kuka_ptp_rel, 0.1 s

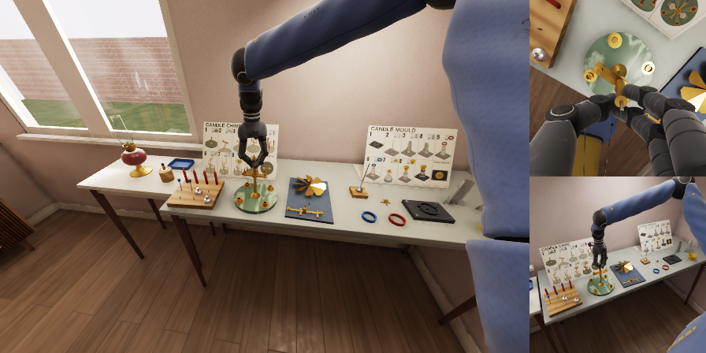R joints 132 16 -128 98 -60 36 -116, 779 -48 1006, 0 -1 -100, 24 -97 0, 0, tips 0 -9 176, 15 16 178, -15 2 176. Torso joints 541. Base. Head -7 34. Camera 144 -14 1374, 82 -10 -57, -12 -99 0

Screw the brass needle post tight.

PTP_REL {A1 -1.08, A2 0.54, A3 1.72, A4 -0.37, A5 -1.82, A6 -0.70, A7 10.32}
SET_index({index_x 0.0, index_y -0.9, index_z 0.1})
